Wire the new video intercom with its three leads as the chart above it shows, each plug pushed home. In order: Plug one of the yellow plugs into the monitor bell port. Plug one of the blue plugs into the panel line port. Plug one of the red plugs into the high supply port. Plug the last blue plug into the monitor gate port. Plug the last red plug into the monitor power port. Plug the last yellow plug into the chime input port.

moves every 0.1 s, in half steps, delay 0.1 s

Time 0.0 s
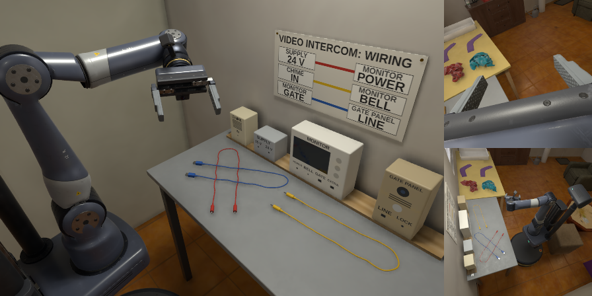C535 R481578388523536409404490472110e400549390

hold
B503496495
B511485483
B520473468
B525465459
B526463457
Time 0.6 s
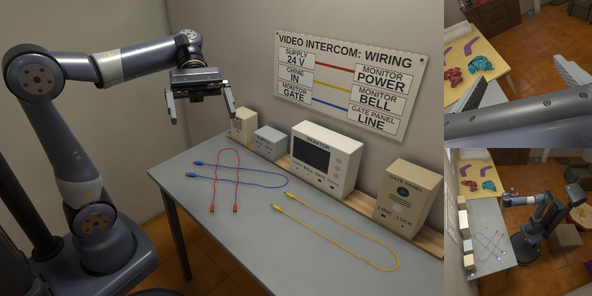C535 R491578381517536408403491479110e409549389

B523468463
B515479475
R496498500 B505493490
hold
hold
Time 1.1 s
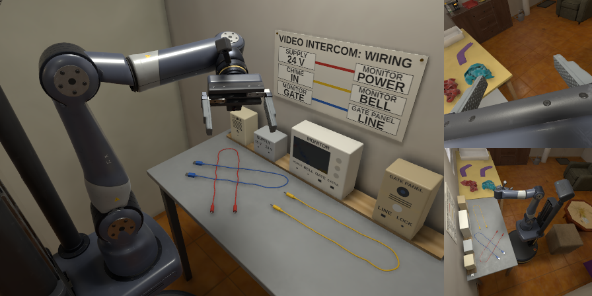C535 R506578370507536407401490488110e427549384

hold
hold
hold
R508512505504498504460
R517526511509496511460
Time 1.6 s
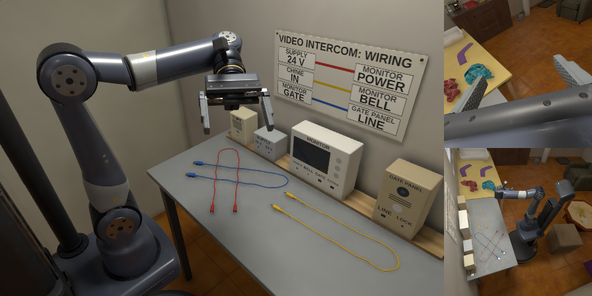C535 R505578370508536407401490488109e426549384

R532550522517494519460
R544572535524492528460
R553594546532490534460
R554604554535488537460
R552608558539488537461
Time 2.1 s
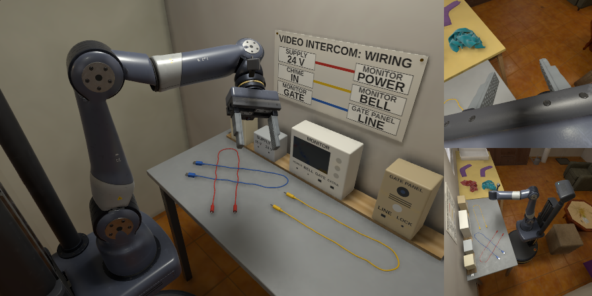C535 R516597380503556417407470477064e438550390

R548608562542488535500
R545606567544488531500
R545606573546488531500
R542602579550490530500
R540598583552492528500
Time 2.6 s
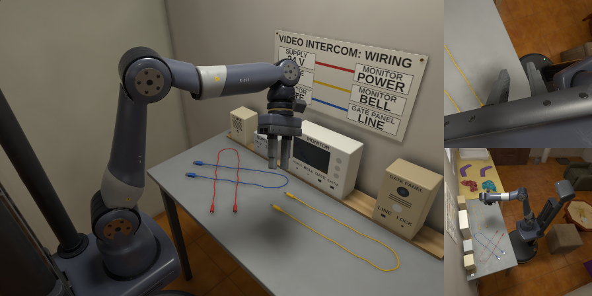C535 R529627398487583446424457452030e458557398

R540594589556492524500
R539590593559494522500
R539588593559498518500
R540590589559500514500
R538596581555502510500
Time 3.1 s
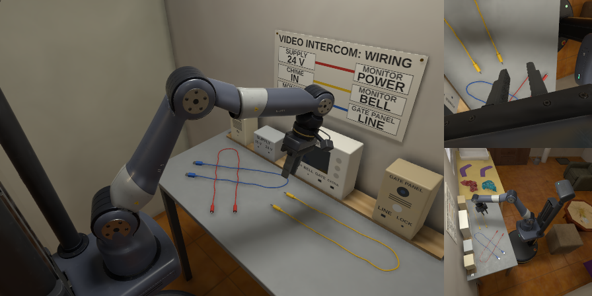C535 R540653423469595493434473430030e479571402

R535598571548504507500
R532594558540506505500
R525584544532506502500
R516560527522506500500
R509536513512504499500
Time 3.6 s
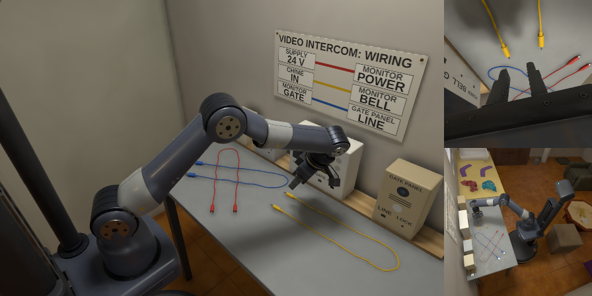C535 R549678440463588529432496427030e496588403

R504514504506502498500
hold
R498498500
hold
hold
hold
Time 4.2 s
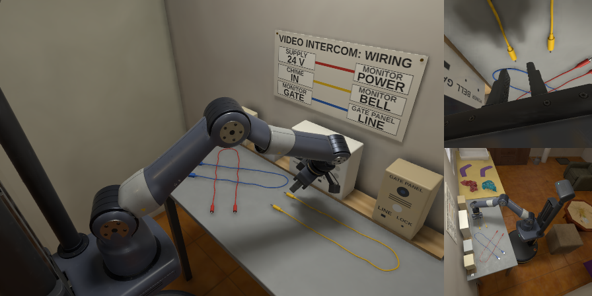C535 R550682441464587534431500428030e498591403

hold
R496498498
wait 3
R495498508
R491500517
R486518525500502500500
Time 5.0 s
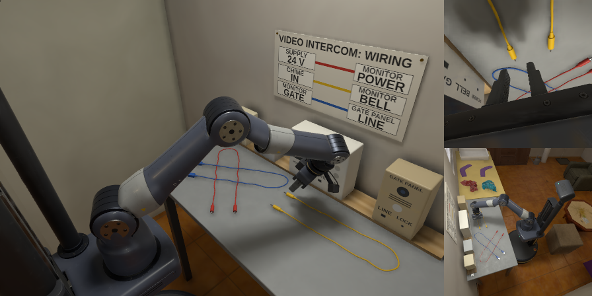C535 R549682442465587534431500428030e497590403

R486538527
R493554518500502500500
R498558506
R498544500
R498526498
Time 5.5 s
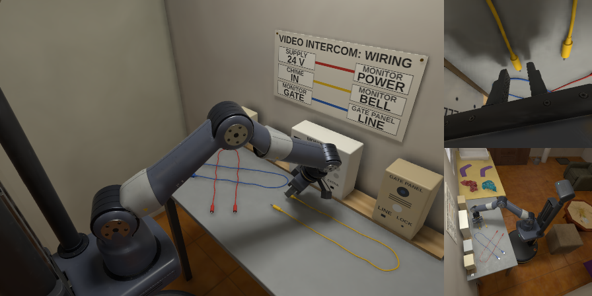C535 R547694447465587534430499429030e499595406

R500512498
hold
hold
hold
R498498500500500498470
hold
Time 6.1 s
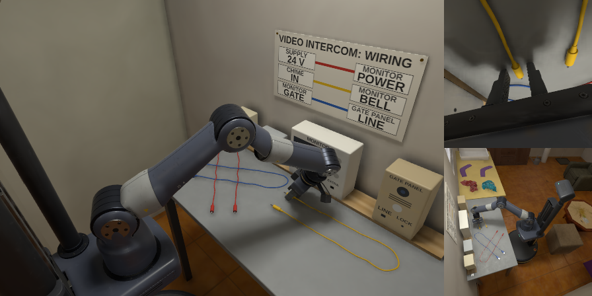C535 R547696447465587534430500429030e501597407

hold
R498498498
hold
hold
R498496498
R498484498
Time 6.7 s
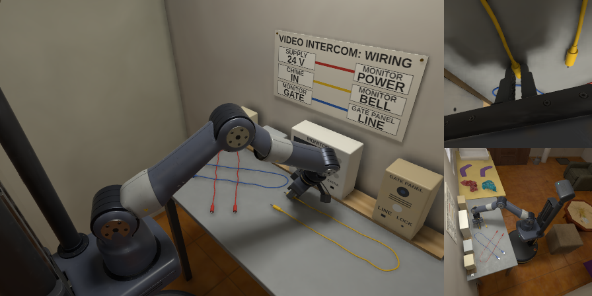C535 R547696447465588534430500429011e500597407

R498470500500504500500
R500462502502520500500
R502460504502540500500
R502462504500554500500
R504466504500562500500
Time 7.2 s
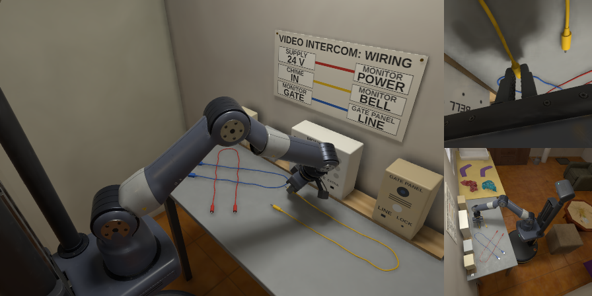C535 R548689447471587539420500440011e497590405

R504468504502566500500
R504468506502566500500
R501470508500566500500
R499474510500566500500
R499484514502564500500
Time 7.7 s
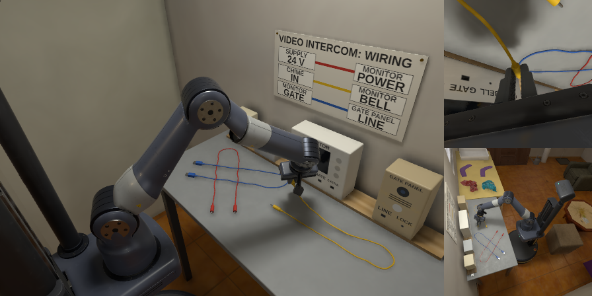C535 R549681449500587549400500499011e486576402

R501494518502566500500
R505508518500566500500
R511516515500564500500
R515518511502556500500
R515518509502546500500
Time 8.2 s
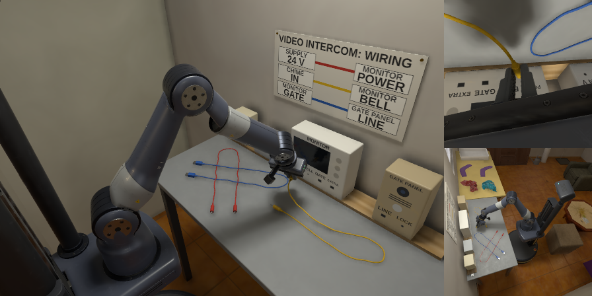C535 R550681453528587540418500557011e477570406

R514518507500530500500
R510518507500516500500
hold
R500502500
hold
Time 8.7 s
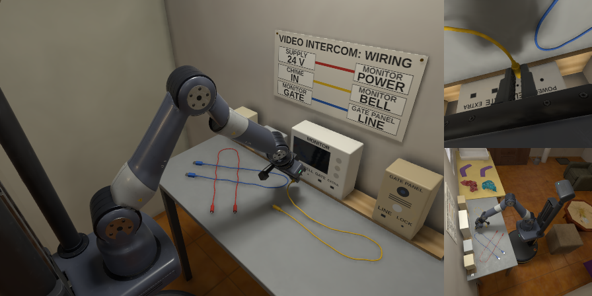C535 R554686456537587532435500576011e479573411

hold
hold
R504498496500502500500
R510498497
R516500497498502502500
R520500499
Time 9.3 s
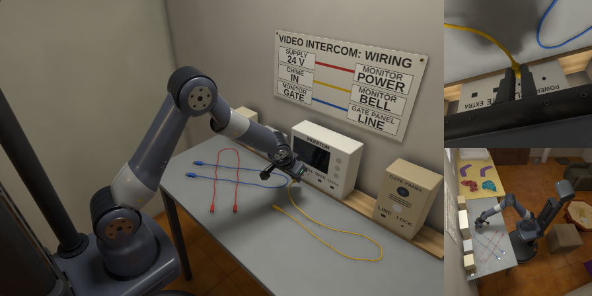C535 R555686455537587532436500577011e479573411

R522498504498502502500
R522496508
R521498512
R517498511500502500500
R510498507
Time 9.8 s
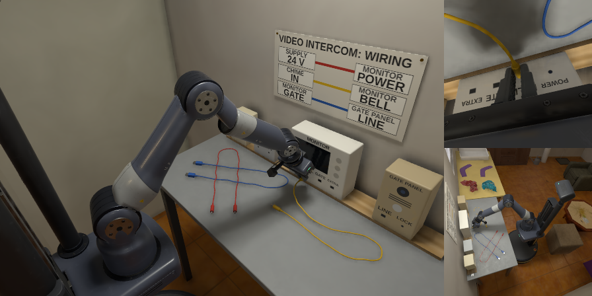C535 R561686457536588530437500577011e482577412

hold
R502498500
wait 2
R508498505
R513498509
R515498511
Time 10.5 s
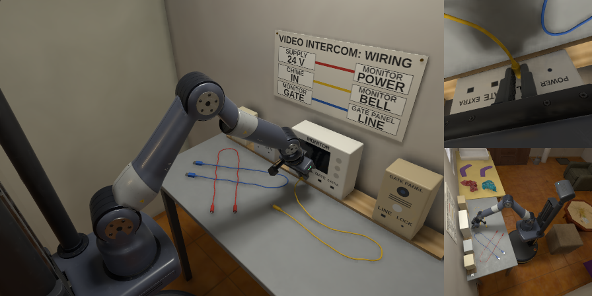C535 R562686458536589529437500578011e483578413

R517498511
hold
hold
R504498500
R498498496
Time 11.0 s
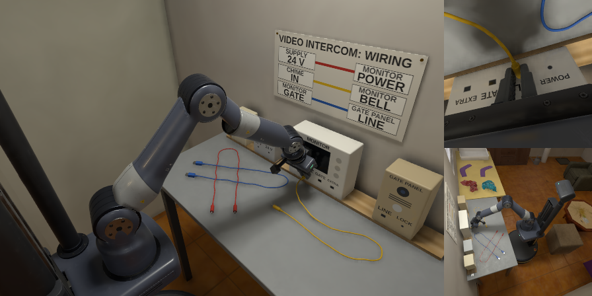C535 R564686460535589529437500578011e484579414

R496498494
hold
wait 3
R498498498500500500500
hold
hold
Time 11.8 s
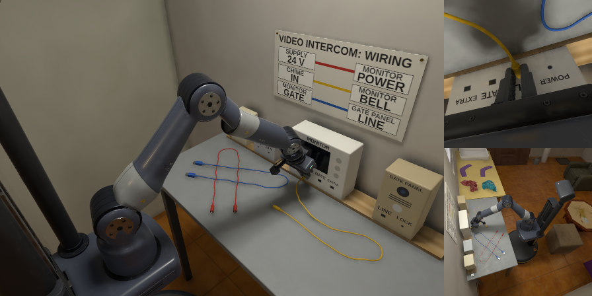C535 R564686460537588530437500578011e484579413

hold
R498498498
hold
hold
hold
R498498498500500500518
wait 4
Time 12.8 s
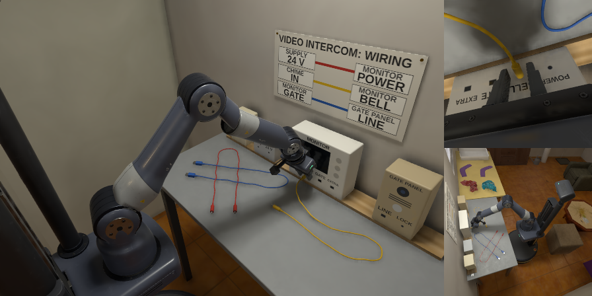C535 R563686459537588530437500578029e484579413

hold
R498496498
R491486491
R475474488
R448462494500496500500
R423462506500488500500
R406472525500468500500
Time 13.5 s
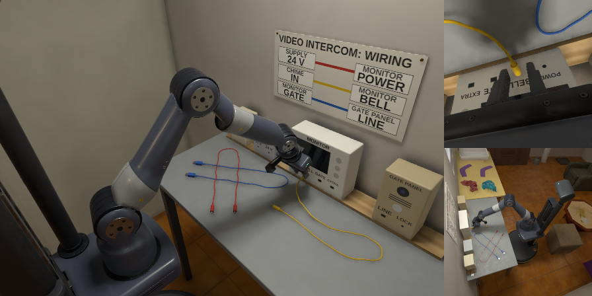C535 R558681458536588530436500577029e479573411

R399488541500446500500
R402500545500436500500
R410504546500432500500
R414506546500432500500
R413506544500432500500
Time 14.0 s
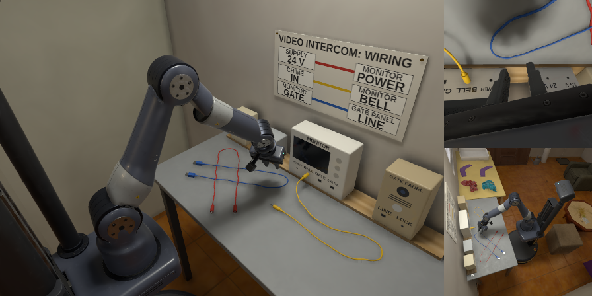C535 R532678468519588543408501539029e469566411

R413506542500432502500
R415506542502432502500
R413508542502432502500
R413506540500434500500
R413506538500432500500
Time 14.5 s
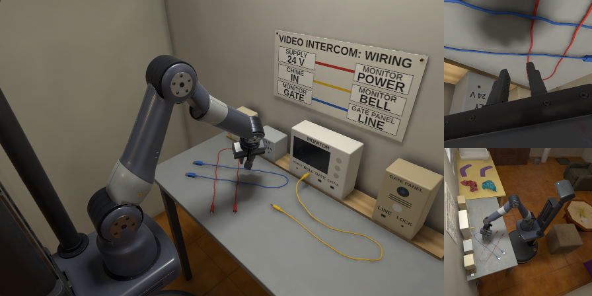C535 R508680480489588546403500476029e467568417

R413506536502432502500
R415506536502434502500
R415506534500434500500
R415506534500434500500
R413510536500436502500
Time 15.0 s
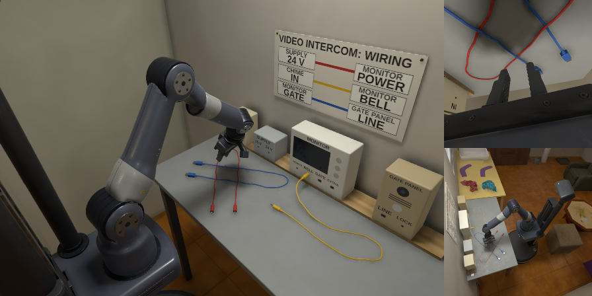C535 R485682491463588531437500423029e464572427

R415516538500450502500
R423520536502468500500
R448522524502484500500
R475520510
R492512501
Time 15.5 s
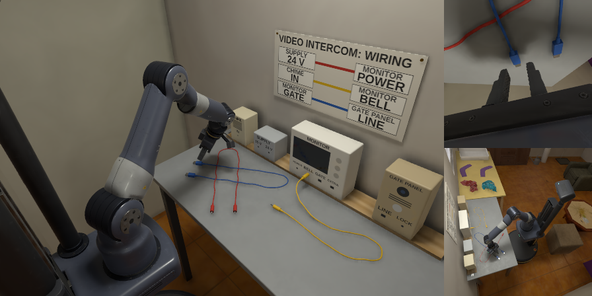C535 R464687500453587513473500404029e458578439

hold
hold
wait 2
R502498498
hold
R502500496
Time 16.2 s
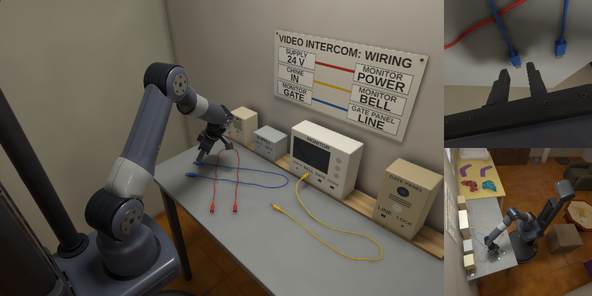C535 R463688501453587514472500404029e458578440

hold
R500498498
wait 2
R496502500
R494506502
R490516503500502500500
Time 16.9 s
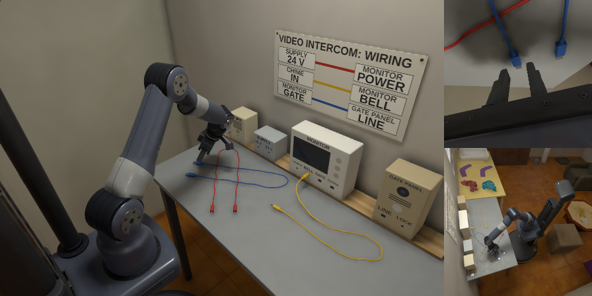C535 R464689501453587514472500404029e459579440

R490522503
R490526501500502502500
R494526502
R498518500
R498510498
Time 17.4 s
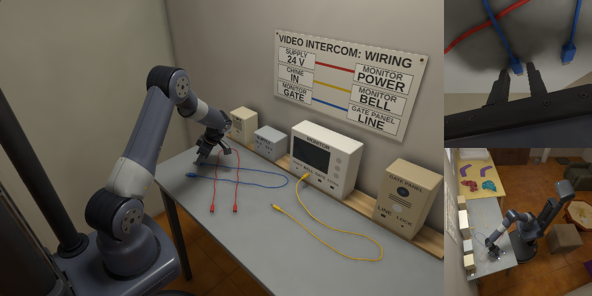C535 R461695502452587514471500404029e459582444

hold
hold
R500498498500500500471
hold
hold
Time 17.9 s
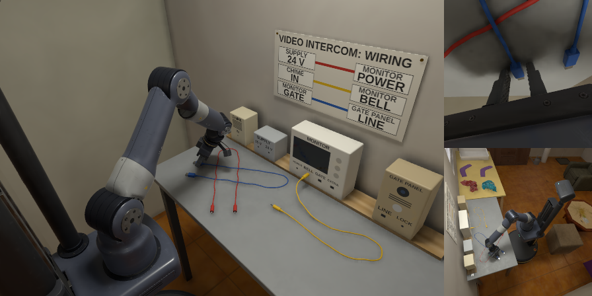C535 R461696502452587514471499404024e459583444

hold
hold
R500490498
R500476498
R507452488500502498500
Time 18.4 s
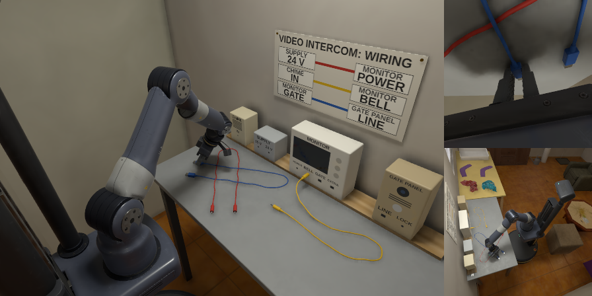C535 R461695502452587514471499404015e459583444

R520430473500504500500
R542428449500510500500
R562444424500520500500
R575464409500532500500
R583480404500544500500
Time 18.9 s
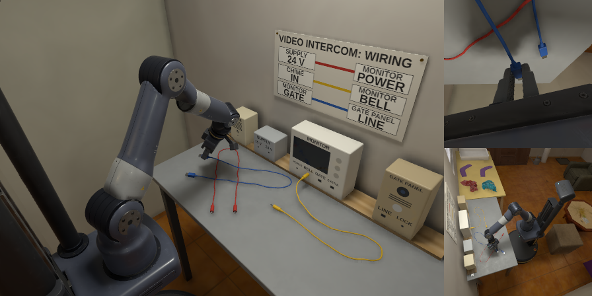C535 R472680490455587520460500409015e459571431

R585490404500552500500
R585492406500554500500
R585492404500554500500
R587492402500554500500
R589494402498554500500
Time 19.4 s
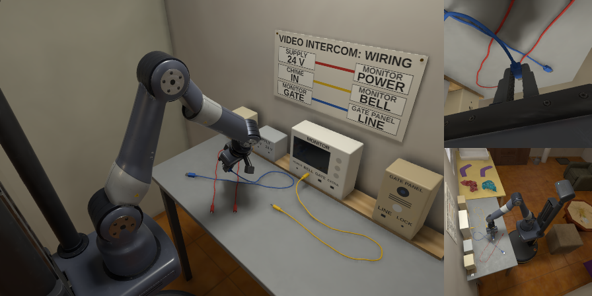C535 R495677463469587540421500439015e464564411

R589494402498554500500
R591494406500556500500
R595494409500556498500
R603496413498556498500
R608498420498554500500
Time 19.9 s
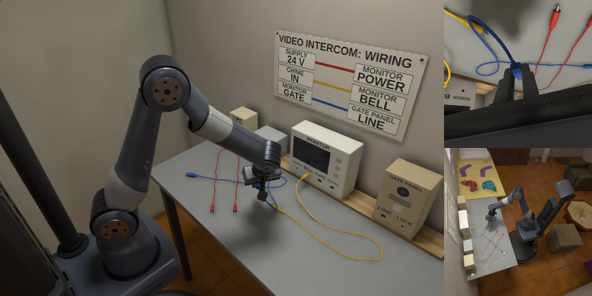C535 R520675437493587550401500487015e468562396

R614500426500554500500
R619502433500556498500
R621504439500556498500
R623504443500556500500
R624504445500554500500
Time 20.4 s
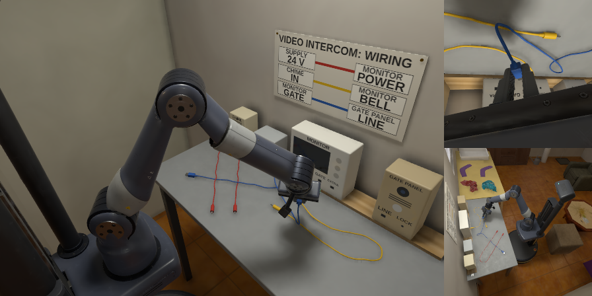C535 R552676418519587546408499538015e477567387

R624504445498554498500
R622506445498548498500
R622510449500540498500
R613522462500528498500
R598534479500516498500
